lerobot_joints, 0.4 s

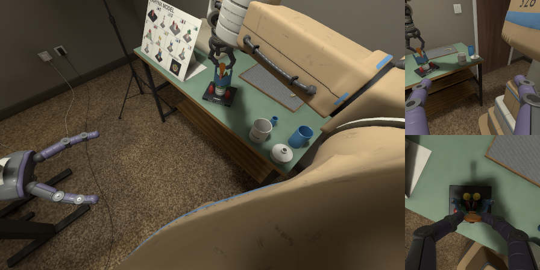R joints 94 -6 102 42 66 19 13, 561 -438 187, 16 -29 -94, -82 -58 4, 24, tips 0 -20 146, 0 20 146. L joints 43 40 -30 105 -77 32 129, 315 91 291, -24 -93 -28, -96 26 -4, 126, tips 0 75 146, 0 -74 147. Torso joints 562. Base. Camera 78 -36 617, 45 -29 -84, -53 -85 0
{"right_j1.pos": 94.5, "right_j2.pos": -6.1, "right_j3.pos": 102.5, "right_j4.pos": 42.3, "right_j5.pos": 66.1, "right_j6.pos": 18.6, "right_j7.pos": 13.4, "right_grip.pos": 19, "right_thumb_x.pos": 0.0, "right_thumb_y.pos": -20.2, "right_thumb_z.pos": 145.7, "right_index_x.pos": 0.0, "right_index_y.pos": 20.5, "right_index_z.pos": 146.2, "left_j1.pos": 42.7, "left_j2.pos": 39.6, "left_j3.pos": -29.8, "left_j4.pos": 104.9, "left_j5.pos": -76.6, "left_j6.pos": 31.7, "left_j7.pos": 129.1, "left_grip.pos": 100, "left_thumb_x.pos": 0.0, "left_thumb_y.pos": 74.6, "left_thumb_z.pos": 146.0, "left_index_x.pos": 0.0, "left_index_y.pos": -74.1, "left_index_z.pos": 146.5, "t1.pos": 562.0, "forward.pos": 0.0, "left.pos": 0.0, "turn_left.pos": 0.0}

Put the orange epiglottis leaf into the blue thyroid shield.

{"right_j1.pos": 93.8, "right_j2.pos": -6.0, "right_j3.pos": 102.5, "right_j4.pos": 42.1, "right_j5.pos": 65.5, "right_j6.pos": 18.3, "right_j7.pos": 13.5, "right_grip.pos": 8, "right_thumb_x.pos": 0.0, "right_thumb_y.pos": -8.0, "right_thumb_z.pos": 141.6, "right_index_x.pos": 0.0, "right_index_y.pos": 1.1, "right_index_z.pos": 139.1, "left_j1.pos": 42.7, "left_j2.pos": 39.6, "left_j3.pos": -29.8, "left_j4.pos": 104.9, "left_j5.pos": -76.6, "left_j6.pos": 31.7, "left_j7.pos": 129.1, "left_grip.pos": 100, "left_thumb_x.pos": 0.0, "left_thumb_y.pos": 74.6, "left_thumb_z.pos": 146.0, "left_index_x.pos": 0.0, "left_index_y.pos": -74.1, "left_index_z.pos": 146.5, "t1.pos": 562.0, "forward.pos": -0.2, "left.pos": 0.1, "turn_left.pos": 0.0}
